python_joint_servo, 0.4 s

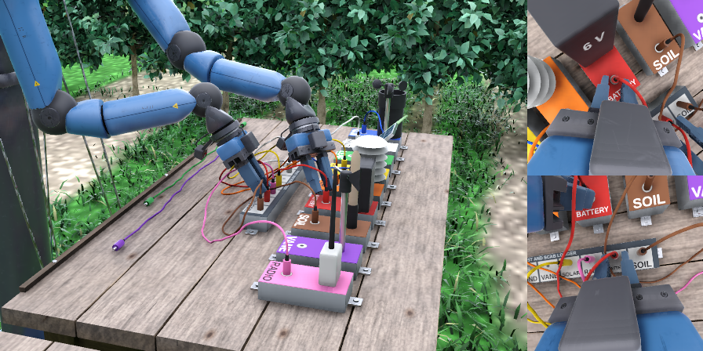R joints -20 7 95 -12 -69 19, 584 -81 69, 57 0 -82, 3 -100 2, 24. L joints -17 38 48 17 -55 -34, 712 -35 67, 41 -38 -83, -70 -72 -2, 24. Torso joints 736. Base. Camera 971 -1377 582, -27 90 -34, 96 29 1
right.servo_j([-0.341, 0.123, 1.652, -0.203, -1.203, 0.326])
right.gripper.move(0.024)
left.servo_j([-0.297, 0.658, 0.830, 0.303, -0.964, -0.587])
left.gripper.move(0.024)
torso.move(0.736)
base.move(0.000, 0.000, 0.000)

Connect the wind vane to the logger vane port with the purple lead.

right.servo_j([-0.364, 0.137, 1.861, -0.247, -1.541, 0.070])
left.servo_j([-0.305, 0.577, 1.205, 0.121, -1.348, -0.587])
